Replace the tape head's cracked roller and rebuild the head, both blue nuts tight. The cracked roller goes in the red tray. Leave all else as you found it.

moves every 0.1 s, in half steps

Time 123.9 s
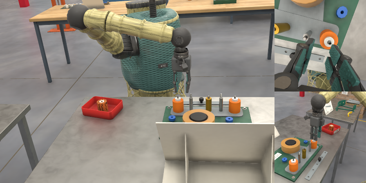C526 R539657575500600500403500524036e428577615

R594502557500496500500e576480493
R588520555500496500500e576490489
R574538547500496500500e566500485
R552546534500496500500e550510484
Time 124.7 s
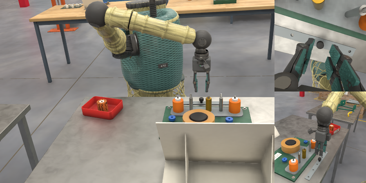C526 R561667589500600500402500519036e448576611

hold
hold
R500512500
R500526500
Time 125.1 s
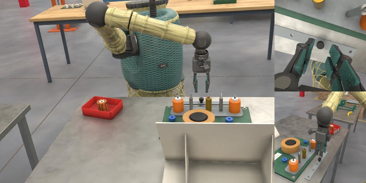C526 R561669589500600500402500519036e448577611

R500546500e506520486
R502556500e508524482
R500552500e508522484
R500536500
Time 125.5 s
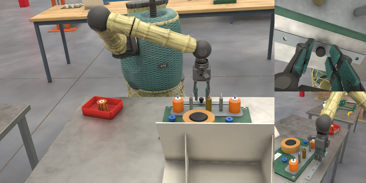C526 R561680588500600500402500519036e450581608

R500522502
R500514502500500500464
hold
hold
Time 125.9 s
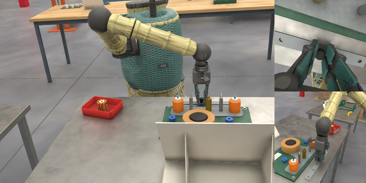C526 R561682589500600500402500520019e451582607

hold
hold
hold
R502484500
R500464496
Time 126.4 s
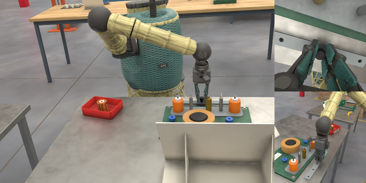C526 R561680588500600500402500519018e451581608

R496434482e484484512
R492410464e478484514
R488402440e480486512
R483408426e486490508
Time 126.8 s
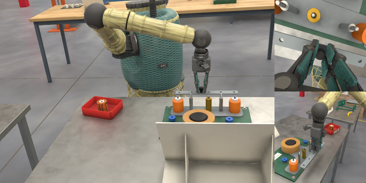C526 R559661579500600500402500519018e447578610

R483424422e492496504
R485444428e498500500
R490470446e502504498
R494496470
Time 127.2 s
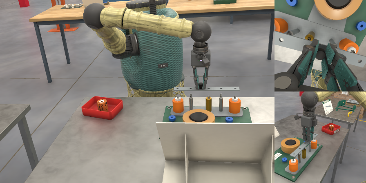C526 R556652565500600500402500519018e446578610

R498506488
hold
hold
hold
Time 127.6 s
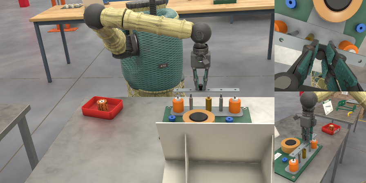C526 R556652564500600500402500519018e446578610

R500506502
R502514502
R502518502
R500518502
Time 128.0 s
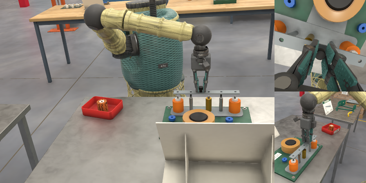C526 R556656565500600500402500519018e446579610

R500518500
R500518500
R500518500e496512492
R500516502
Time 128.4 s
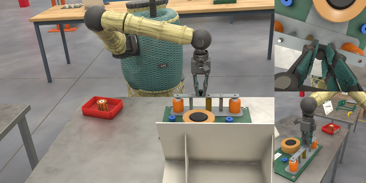C526 R556660565500600500402500519018e446581609

R500512502
R502508500
hold
R500500500
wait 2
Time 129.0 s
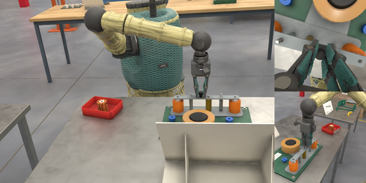C526 R556661565500600500402500519018e446581608

R500500502500500500515
hold
hold
hold
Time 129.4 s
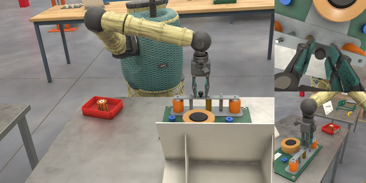C526 R556661565500600500402500519034e446581608

R500498500
R500486500
R500474500
R490470496500492500500
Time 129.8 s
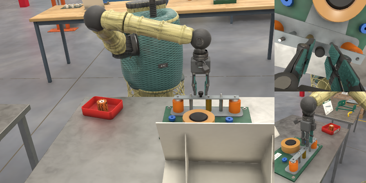C526 R556658565500600500402500519033e446580609

R476474492500478500503e472506500
R450486482500452500500e448524494
R430500475502428500505e432538491
R422510473502414500500e424546491
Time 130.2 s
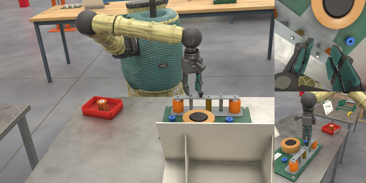C526 R544656560500600500402500478039e436584608

R420516473500408500500e426548493
R420520473500406500500e428550495
R422522473502408500504e432550497
R426528475500408502500e438550496
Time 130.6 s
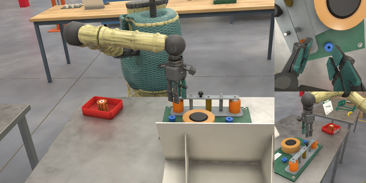C526 R526660554501600500439500421043e420595607

R432532477500412502500e444548498
R452528484500432500500e462538498
R474524490500454500500e478524500
R492514498500478502500e494512498
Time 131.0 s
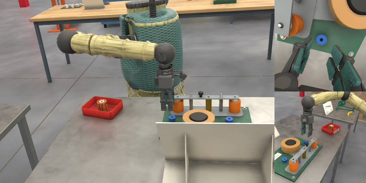C526 R517666551500600500480500402043e411604607

Re500502500
R500498500500500500500
hold
R500502500
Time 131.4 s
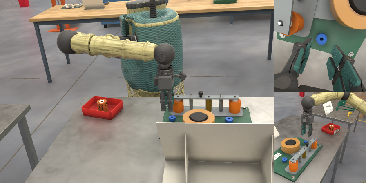C526 R517666551500600500480500402043e411604607

R502512502
R502524502
R502542500
R502556500e500524490
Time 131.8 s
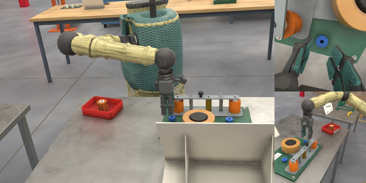C526 R518673551500600500480500402043e411605606

R502552500e498526490
R502536500
R502520502
R502512502500500500479
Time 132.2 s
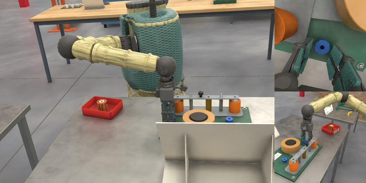C526 R518680551500600500480500402043e411609605

R500506500
hold
hold
hold
hold
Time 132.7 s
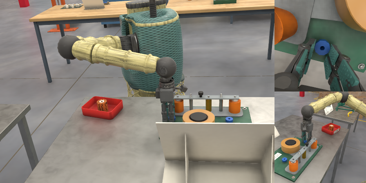C526 R518681551500600500480500402031e411610604

R500484500
R502468502500496500500
R512450506500478500500e506486502
R522442510500458500500e512486500
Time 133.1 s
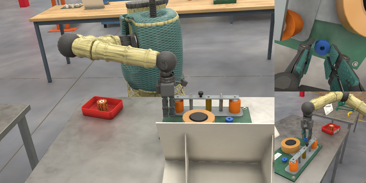C526 R519673552500600500491500400031e411607605

R534440514500434500500e522488496
R542444518500414500500e526494492
R548450520500406500500e532496488
R552454522500404500500e534496488
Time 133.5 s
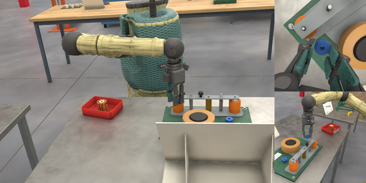C526 R528662556500600500552500414031e417605604

R554460522500404500500e540498486
R556462524500404500500e542500486
R558468524500406500500e544504484
R556474526500410500500e544506484
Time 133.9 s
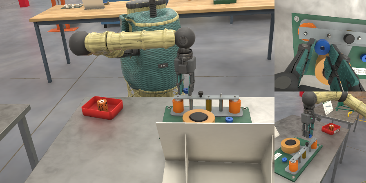C526 R540654561500600500595500469031e426605600

R542490518502432500500e534508488
R526504512502454500500e520510492
R512506506500478500500e508510494
Re502502498
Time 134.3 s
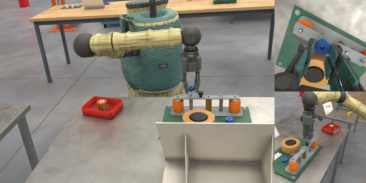C526 R545654563500600500600500497031e431607598

hold
R500500500500500500500
hold
R500502500
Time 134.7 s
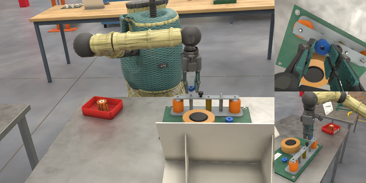C526 R545654563500600500600500497031e431607598

R500508502
R500516504
R498520504500508500500
R498518502500516500500
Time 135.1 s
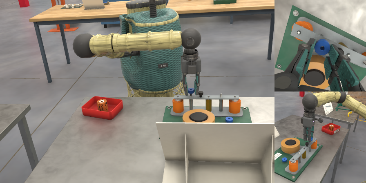C526 R545657563500600500600500493031e430608598

R496514502500530500500
R496512502500544500500e492500502
R494512504500560500500e490496504
R492510504500574500500e490488508
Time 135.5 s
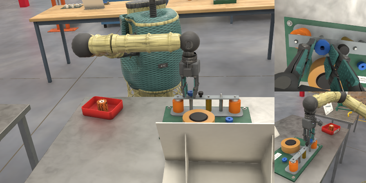C526 R543660564500600500590500457031e429607599

R492504506500576500500e492482510
R494502506500574500500e494480510
R494502510500584500500e494474512
R494502512498598500500e494470514
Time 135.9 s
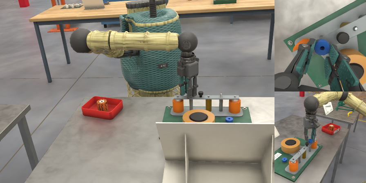C526 R542661565501600500549500413031e427603601

R496502514500604500500e498470514
R498502514500604500500e502468514
R500502514500604502500e506464516
R504502514500604502500e510464516
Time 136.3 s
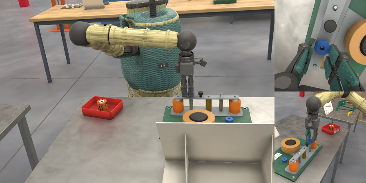C526 R542661568500600500473500404030e427595604

R506502512500604500500e512462516
R508502512500606500500e516460516
R510502510500606502500e520460518
R512502508500606500500e524458520
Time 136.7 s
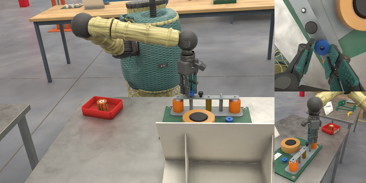C526 R543661570501600500413500451030e430587608

R512502506500608500500e526456520
R514502502500610502500e530456520
R512502500500604500500e532458522
R510502500500574500500e524470516
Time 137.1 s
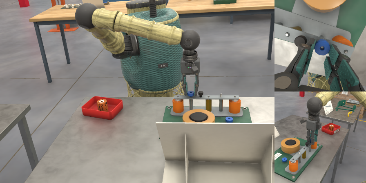C526 R546661570501600500403501525030e436578613

R504502500500536502510e512486508
R498502502500488500505
R494500502500446500500e482522488
R490498500500416500500
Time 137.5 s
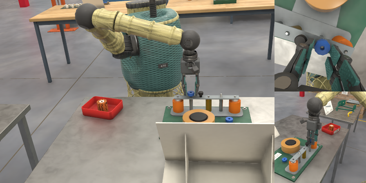C526 R545661570500600500400500508036e436578613

R488500498500398500500e472544476
R490500496500394500500e472548476
R488500496502394500500e476546478
R490500494502396500500e482542480
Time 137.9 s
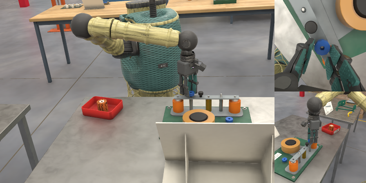C526 R543661570500600500424501435036e430587608

R494500490500396500500e486540482
R496502488500396500500e488540482
R496500490500394500500e492540482
R498500490500396500500e494536484
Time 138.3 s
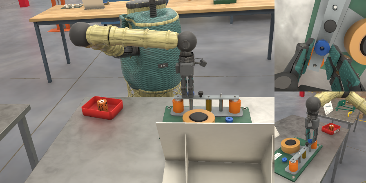C526 R541661567500600500492500400036e427596604

R502500490500396500500e498536484
R504500488500396500500e502534484
R506500488500396500500e504530486
R508500490500396500500e508530486
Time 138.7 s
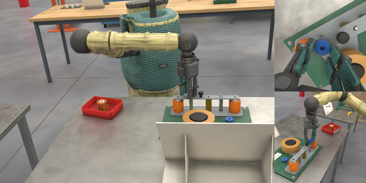C526 R542661564500600500564500423036e427603601

R510500492500394500500e510528486
R512502494500396500500e510528486
R512500496500402500500e510524488
R510500500500430500500e508516492
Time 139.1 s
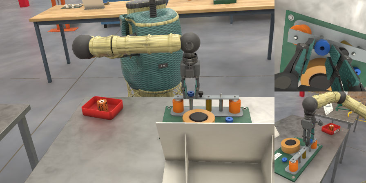C526 R545661563500600500599500486036e429609598

R506500500500466500487e504508496
R498500502500512500500
R494500502500552500500e494488506
R492500504500582500500
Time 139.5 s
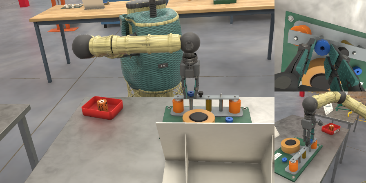C526 R544661563500600500595500469030e429609598

R490500506500600500500e490476512
R490500508498604500500e490476512
R492500510498604500490e492472514
R494500512500604500500e498468514
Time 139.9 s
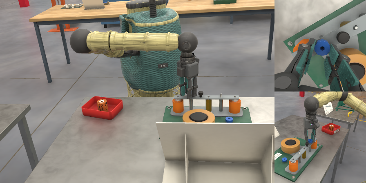C526 R542661565500600500546500411030e427603601

R496500512500604500500e498466516
R498500514500604500500e500466516
R502500514500604502500e504466516
R504500514500604502500e508464516
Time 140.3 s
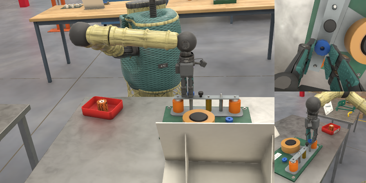C526 R542661568501600500471500404030e427596604

R506500512498606502500e512462516
R508500512500604502500e514460516
R510500510500606502500e520456518
R512500508500608502500e524456520
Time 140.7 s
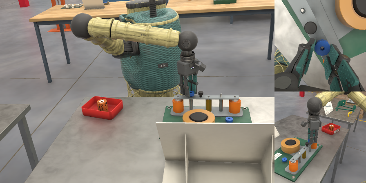C526 R543661570501600500412501453030e430587608

R512500504500608502500e526456522
R512498502500608502500e530454522
R512498500498602502500e530456522
R508498500498570502500e524470516
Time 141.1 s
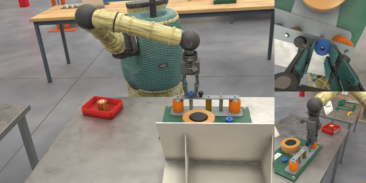C526 R546661570501600500404501526030e436578612

R504498500500538502500
hold
R500498500500504502500
hold
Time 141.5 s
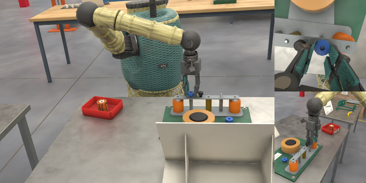C526 R546661570501600500407501537030e437576614

hold
R496498502500470502510
R492498502500438502505e482526486
R490500500502414502500e476538478
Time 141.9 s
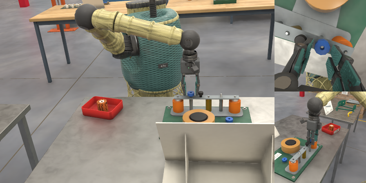C526 R545661570500600500400500507036e435578612

R488502498502400500500e474544476
R490500498500396500500e474544478
R488500496500396500500e478544480
R490502494500394502500e482542482
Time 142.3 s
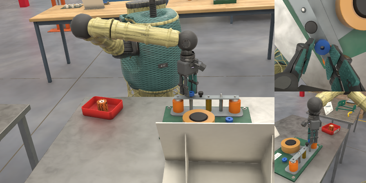C526 R543661569500600500424500435035e430588608

R492502490502394500500e486540482
R496500490502396500500e488538482
R498500490500396500500e492538482
R500500488500396500500e496536484
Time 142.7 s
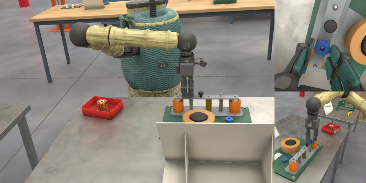C526 R542661567500600500492500400035e427596604

R500500488500396500500e498534486
R502500488500396500500e500536484
R506500490500396500500e504532484
R510500490500394500500e508528486
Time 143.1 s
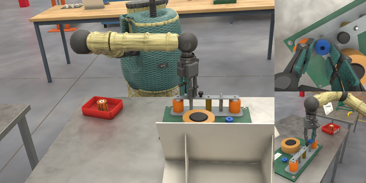C526 R542661564500600500564500423035e427604601

R512500492500396500500e510528486
R512500494500396500500e510530486
R512500496500402500500e510524488
R508500498500430500500e506518492
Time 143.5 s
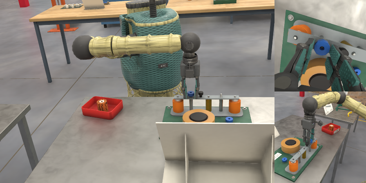C526 R545661563500600500599500486035e429610598

R504500500500466500487e502510496
R498500502500512500500
R494500502500552500500
R492498506500582500500e492478510
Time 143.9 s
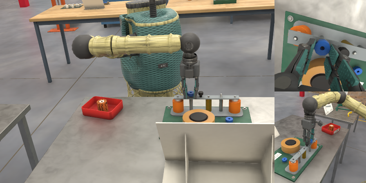C526 R544661563500600500595500469031e429609598

R490498508500598500500e490478512
R490498510500604500500e494474512
R492498512500604500500e494470514
R494498512500604500500e494468514
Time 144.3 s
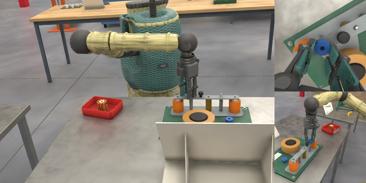C526 R542661565501600500547500412031e427604601

R496498514500604500500e498468514
R498498514500606502500e500466516
R502498514500606502500e506464516
R504498514498604500500e508462516
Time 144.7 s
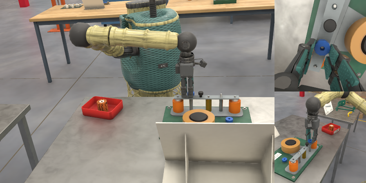C526 R542661568500600500471500404031e427596604

R506498512498604500500e510462516
R508498510500604500500e514460518
R510498508500604500500e518458520
R512498508498608502500e522456520
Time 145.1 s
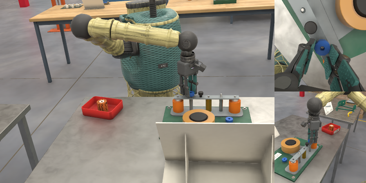C526 R543661570501600500412501453031e430588608

R512498504500610502500e526456520
R512498502500610500500e528454522
R512498500498602502500e528456522
R508498498498570502500
